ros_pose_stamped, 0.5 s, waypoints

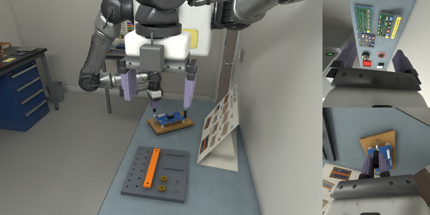R -106 -125 166, 0 0 -100, -82 -57 0, 16. L 609 89 606, 0 0 -100, 0 100 0, 94. Base. Camera 948 179 779, -84 -21 -50, -24 97 0
right_pose: {position: {x: -0.1062, y: -0.1251, z: 0.1656}, orientation: {x: 0.886, y: -0.464, z: 0.001, w: 0.001}}
right_gripper: {position: 0.0161}
left_pose: {position: {x: 0.6086, y: 0.0893, z: 0.6063}, orientation: {x: 0.001, y: -1.000, z: 0.000, w: 0.000}}
left_gripper: {position: 0.0940}
base: {forward: 0.0000, left: 0.0000, turn_left: 0.000}

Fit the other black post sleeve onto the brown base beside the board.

right_pose: {position: {x: -0.1092, y: -0.1265, z: 0.1526}, orientation: {x: 0.886, y: -0.464, z: -0.003, w: -0.001}}
right_gripper: {position: 0.0091}
left_pose: {position: {x: 0.6088, y: 0.0895, z: 0.6064}, orientation: {x: 0.000, y: -1.000, z: 0.000, w: 0.000}}
base: {forward: 0.0001, left: 0.0000, turn_left: 0.000}
